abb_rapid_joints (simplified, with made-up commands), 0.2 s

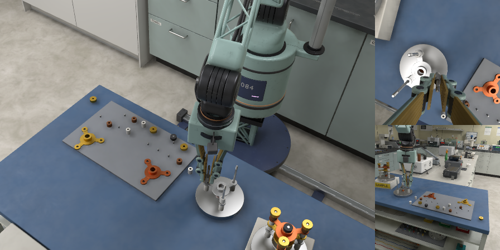R joints -1 35 95 0 51 -5, 827 12 956, -1 0 -100, 11 -99 0, 13. Torso joints 27. Base. Camera 1555 172 1939, -65 -21 -73, -34 94 4
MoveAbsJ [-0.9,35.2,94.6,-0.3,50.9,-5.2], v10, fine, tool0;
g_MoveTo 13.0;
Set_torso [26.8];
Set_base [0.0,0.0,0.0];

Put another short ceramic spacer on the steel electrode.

MoveAbsJ [-0.9,35.5,95.5,-0.2,49.2,-5.3], v60, fine, tool0;
g_MoveTo 0.1;
Set_base [0.0,0.1,0.0];
